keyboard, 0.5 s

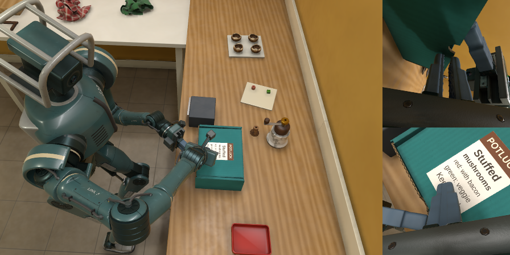R 67 952 585, 27 74 62, 91 0 -40, 0. L 14 969 578, 72 14 -69, 18 -98 -1, 9. Base. Camera 1054, 1 81 59, 100 -1 0

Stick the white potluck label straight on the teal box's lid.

R> d3 r32 s8 e1 z15 L> a3 r7 w3
